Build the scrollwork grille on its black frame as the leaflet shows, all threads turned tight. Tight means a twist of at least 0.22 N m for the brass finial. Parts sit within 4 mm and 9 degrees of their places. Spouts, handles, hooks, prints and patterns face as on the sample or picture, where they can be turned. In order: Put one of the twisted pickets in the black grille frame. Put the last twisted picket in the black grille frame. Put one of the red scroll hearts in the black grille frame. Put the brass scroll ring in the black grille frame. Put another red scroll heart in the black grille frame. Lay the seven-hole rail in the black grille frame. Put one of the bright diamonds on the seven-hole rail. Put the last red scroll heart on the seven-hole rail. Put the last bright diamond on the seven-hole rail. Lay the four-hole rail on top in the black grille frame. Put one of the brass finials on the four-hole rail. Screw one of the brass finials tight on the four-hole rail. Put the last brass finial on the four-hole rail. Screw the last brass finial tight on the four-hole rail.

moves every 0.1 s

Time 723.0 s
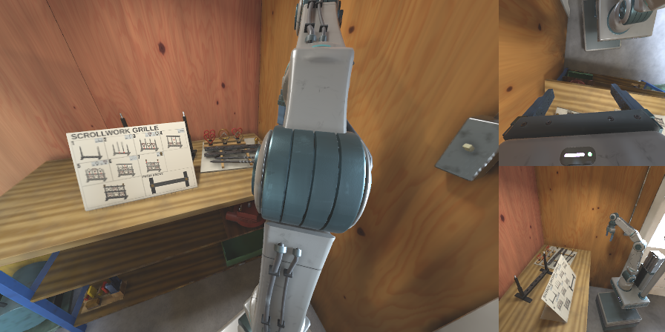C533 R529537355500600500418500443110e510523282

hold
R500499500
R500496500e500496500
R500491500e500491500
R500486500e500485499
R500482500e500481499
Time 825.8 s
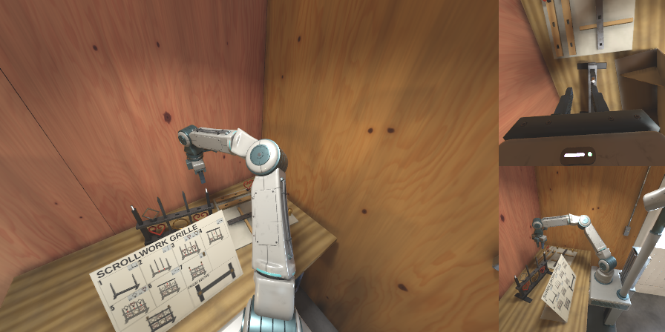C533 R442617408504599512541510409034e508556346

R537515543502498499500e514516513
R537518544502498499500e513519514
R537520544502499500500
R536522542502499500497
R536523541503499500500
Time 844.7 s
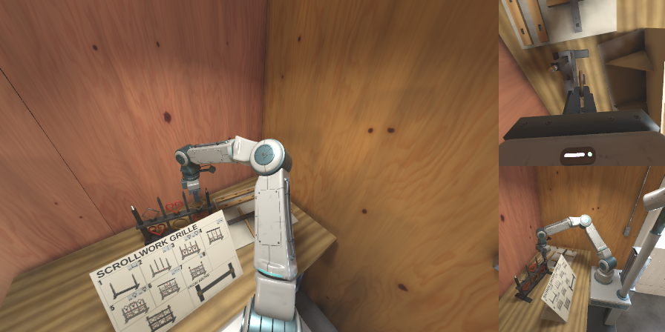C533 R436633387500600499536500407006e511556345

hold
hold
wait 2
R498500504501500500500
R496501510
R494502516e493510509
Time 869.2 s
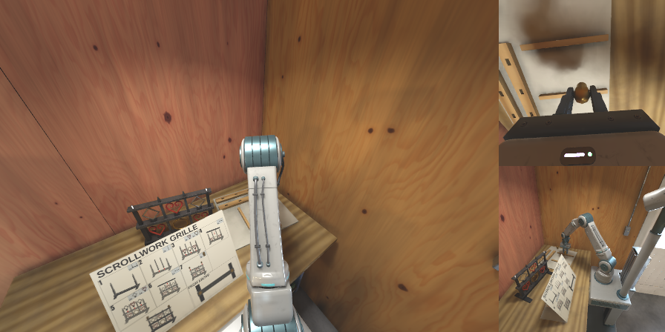C533 R507664402500600500546500411031e503548338

R448478482500479500500
R449478482500479500500
R451479482499479500500
R451479483499480501500
R452479483499480501500
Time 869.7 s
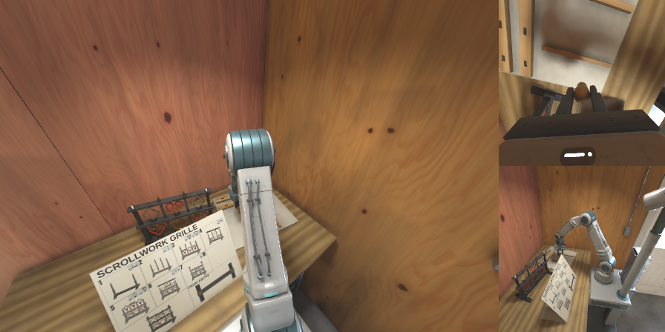C533 R484654394500600500572500430031e495540327

R452478484500480500500
R452478484500479500500
R452479484500479500500
R453479485500479501500
R453479486500480501500
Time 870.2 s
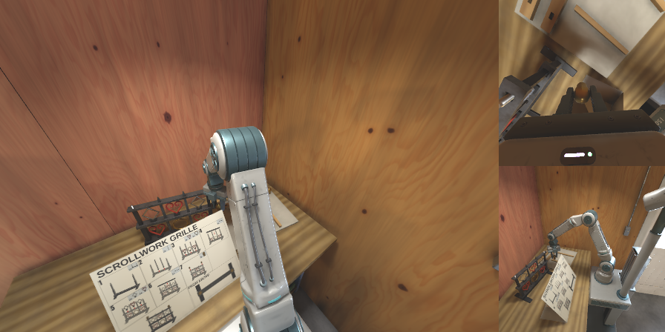C533 R458643385500600500593500463031e490536320

R452478487500479500500
R452479487500479500500e485500493
R451479487500479500500
R451479487500480501500
R450479488500480501500
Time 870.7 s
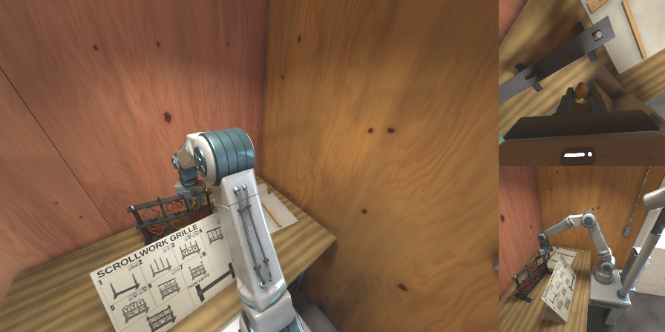C533 R433632379500600500600500498031e484536317

R449479490500480500500
R447480490500479500500
R446481491500479500500
R445481491500479501500
R445482492500479501500
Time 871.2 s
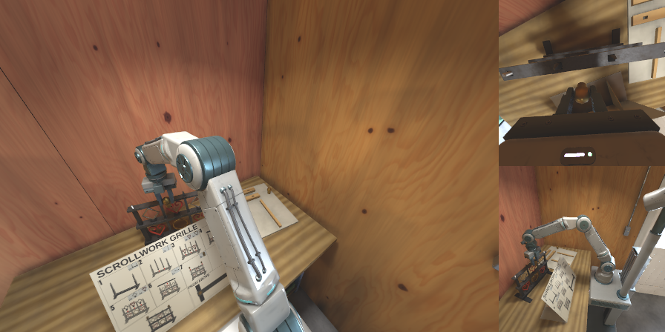C533 R407622374500600500594500534031e474542319

R445484493500479500500
R446486495500480500500
R449489496500480500500
R456492497500480501500
R466497498500480501500
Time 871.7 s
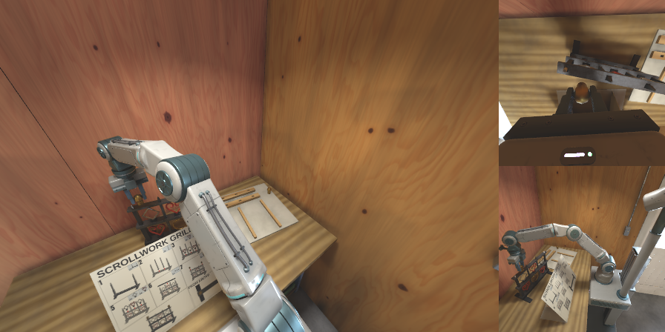C533 R384617372501600500578500562031e458555325

R476501500500482501500
R486504500500487500500
R493504500500492500500
R498503499
hold
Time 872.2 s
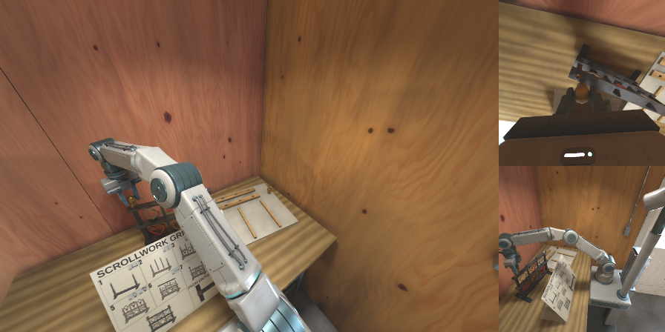C533 R376619371500600500564500577031e452561327

hold
hold
hold
hold
R501499500
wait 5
R496500501
R491501503501500501500
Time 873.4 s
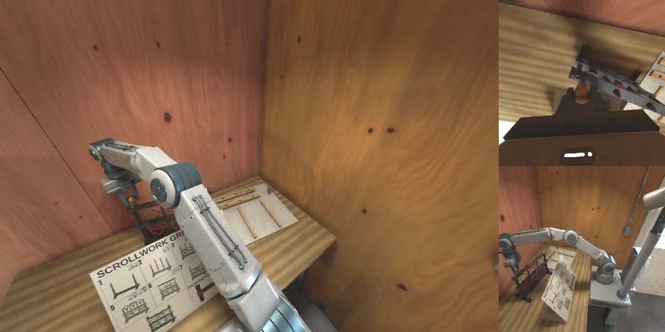C533 R376619372500600500565500576031e451562327

R487502504
R488502504
R493503503501500500500
R497504501
R500504499
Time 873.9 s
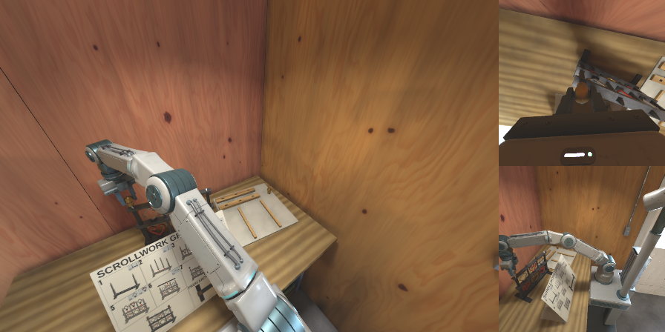C533 R372621373500600501565499576031e447567327

R501505499
R500505500
R500505500
R500504500
R501503500
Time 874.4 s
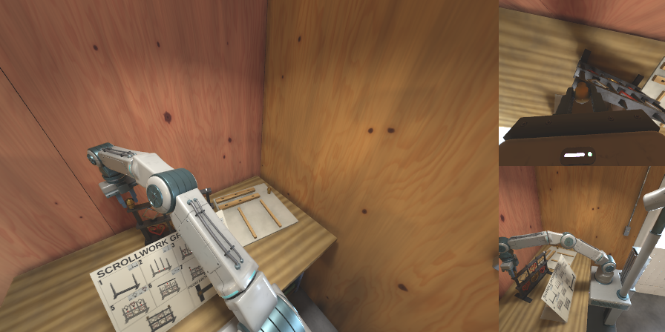C533 R372623373500600501565499576031e447567327

R501502500
hold
hold
R501500500500523500500
R501501500500546500500
R501501500500559501500
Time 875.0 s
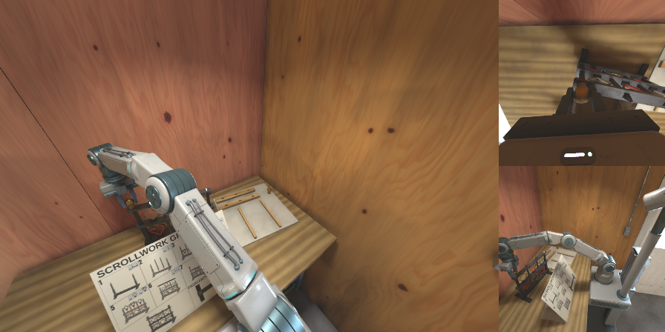C533 R372624373500600501584499555031e447566327

R501500500500560501500
R501500500500561501500
R501500500500561501500
R501500501500560501500
R501500501500560501500
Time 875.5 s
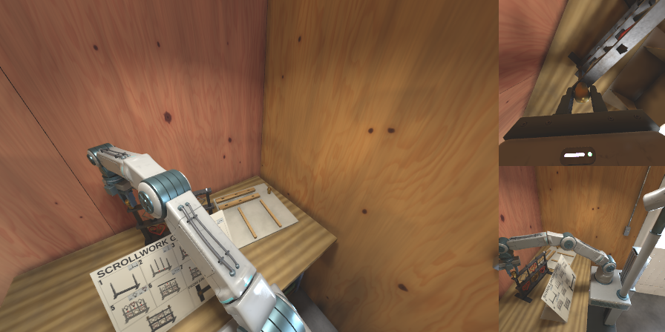C533 R372624373500600501590500456031e445566323

R501500501500560501500
R501500501500560501500
R501500501501560501500
R501500501501561501500
R501500501501561501500
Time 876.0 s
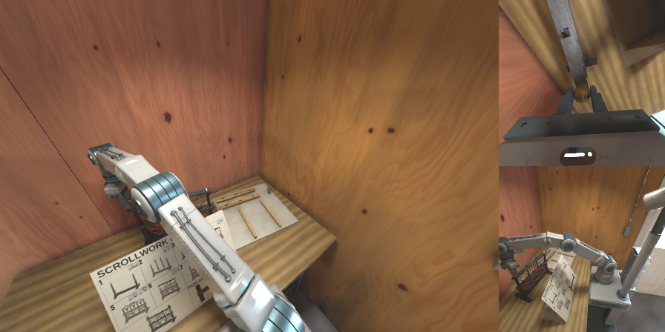C533 R372624373500600500508500400031e443566321

R501500501501560501500e494498490
R501500501501560500500
R501500501501560500500
R502500501501560500500
R502500501500560500500
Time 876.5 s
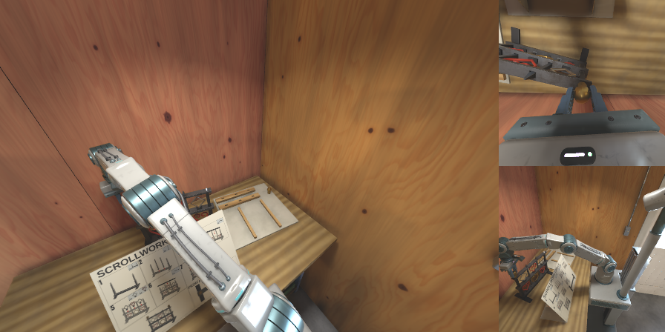C533 R371624373499600501418500442031e440566317

R502500501500560500500
R502500501500560500500
R501500501500560500500
R501499501500561500500
R501499501500561501500
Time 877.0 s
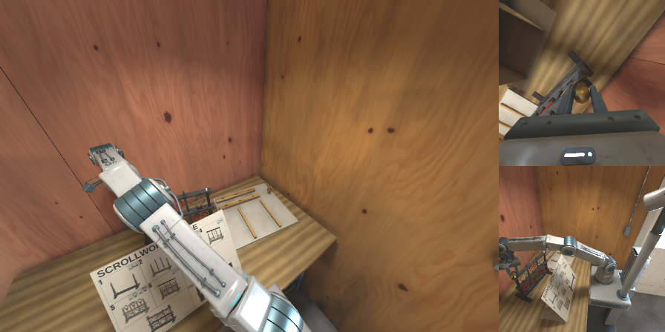C533 R371624373500600501409500541031e437567314

R501499502500560501500
R501499502500560501500
R501499502501560501500
R501499502501560501500
R501499502500560501500
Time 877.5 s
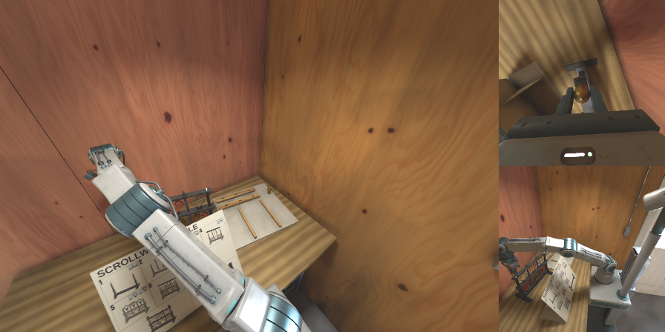C533 R372624373500600501478499598031e435568312

R502499502500560501500
R502499502500557500500
R502499502500537500500
R501499502500516500500
hold
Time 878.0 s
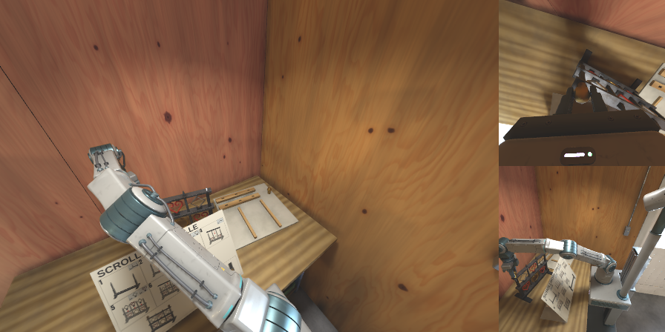C533 R371624373500600501559499581031e434569310

hold
R502499502500499500512
hold
hold
hold
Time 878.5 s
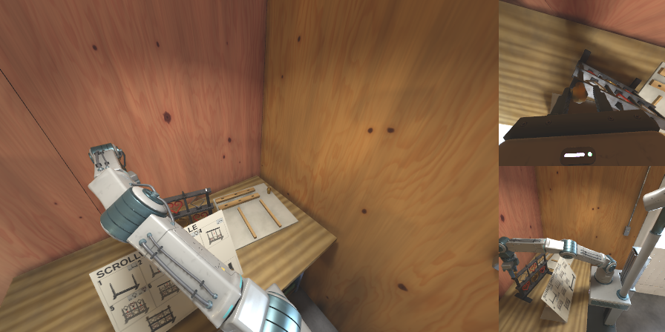C533 R372624373500600501559499581043e433569310

R499500500500496500500
R499500499500477500500
R500500499500456500500e501498500
R500500499500443500500
R500500500501440500500
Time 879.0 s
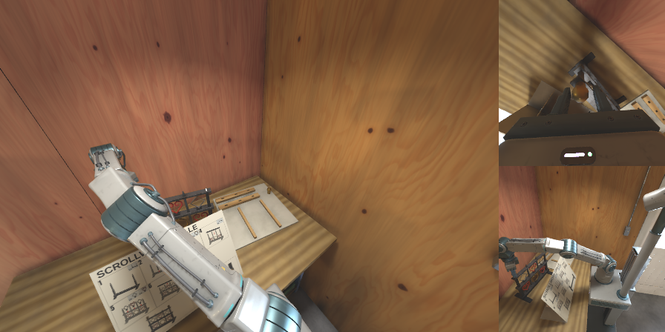C533 R372624373500600501513499599043e434569310

R500500501501440500500
R501500500500440499500
R501500500500440499500
R500500500500440499500
R500499500500440500500
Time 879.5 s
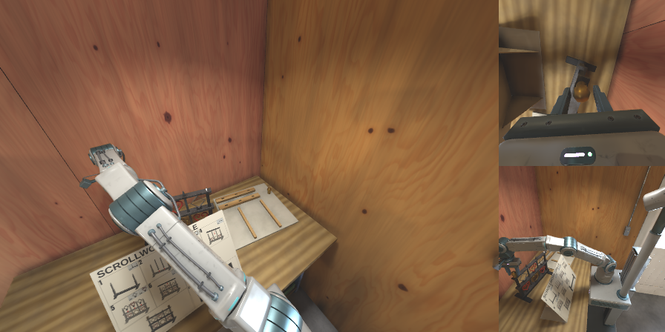C533 R372624373500600501422499562043e437567313

R500500500500440500500
R500500500500440500500
R500500500500440499500
R500500499500440499500
R500500500500440500500
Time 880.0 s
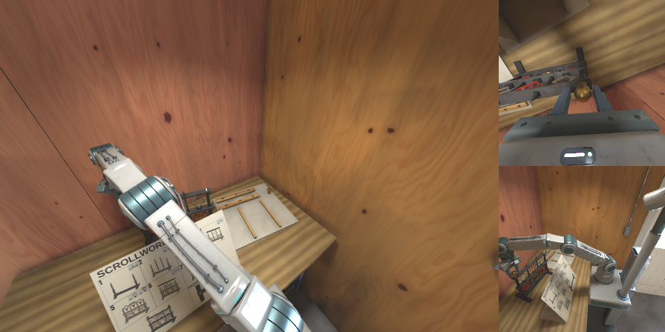C533 R372624373500600501407500464043e439566316

R500500500500440500500
R501500500500440500500
R500500499500440499500
R500500500500440500500
R500500500500440500500
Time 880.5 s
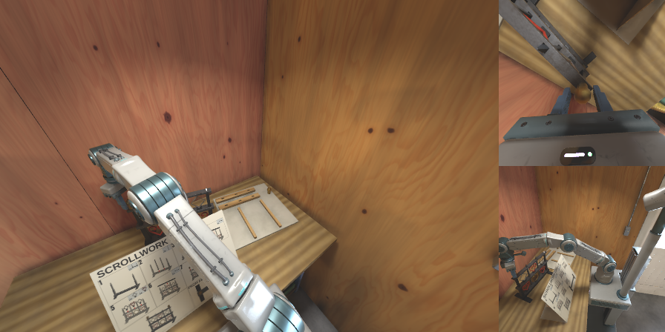C533 R372624373500600501473501404043e442566320

R500500500501440500500
R500499499501440500500e502499502
R500499500500440500500
R500500500500440499500
R500500500500440499500
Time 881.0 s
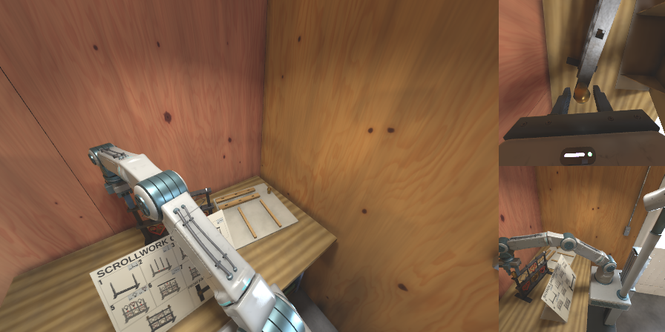C533 R372624373500600501576501435043e444566322

R500500500501440500500
R500500500500440500500
R500500500500439500500
R500500500500440500500
R500500499500440500500
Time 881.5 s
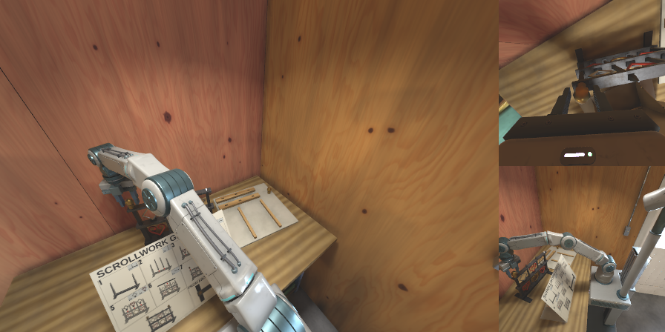C533 R372624373500600501594500533043e446566325

R501500500500444500500
R500500500500463500500
R500500500500484500500
hold
hold
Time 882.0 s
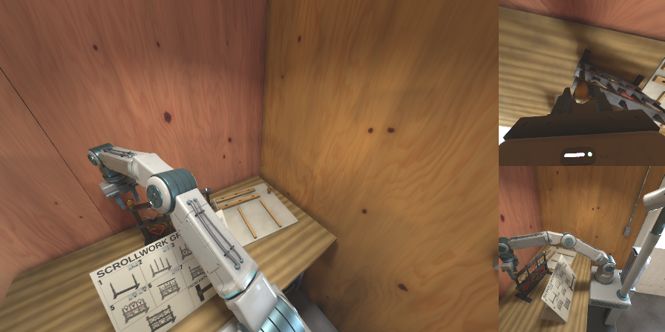C533 R372624373500600501564499577043e447567327

hold
R500500500500500500484
hold
hold
R501500500500501500492
hold
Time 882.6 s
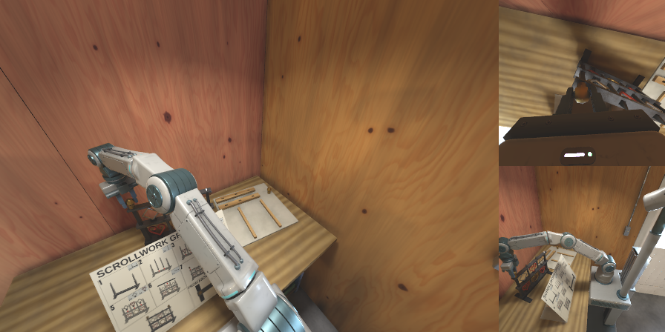C533 R372624373500600501564500577031e447567327

hold
R501500500500512500500
R501500500500534500500
R501500500500552500500
R501500500500560500500
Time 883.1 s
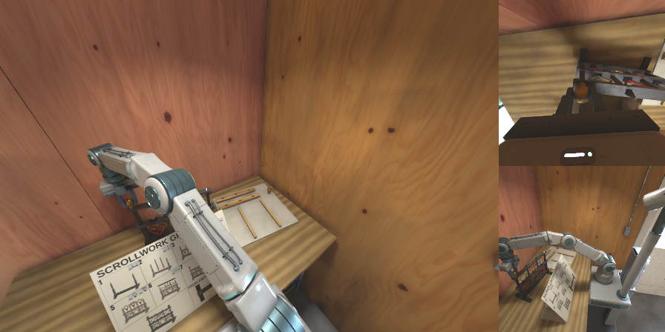C533 R372624373500600501589500546031e447566326

R501500501500561500500
R501500501500561501500
R501500501500560501500
R501500501500560501500
R501500501500561501500
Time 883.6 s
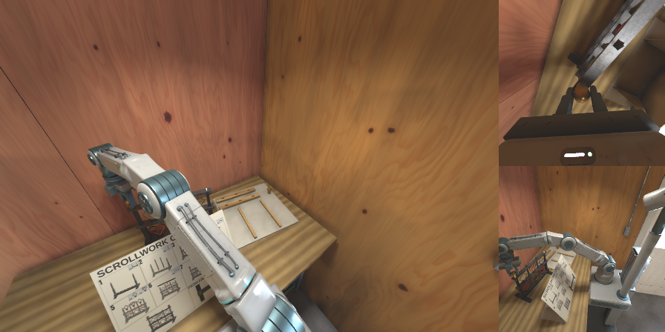C533 R372624373500600501585501447031e444566323

R501500501500561501500
R501499501500560501500
R501499501500560501500
R501499501500561501500
R501499501500561500500
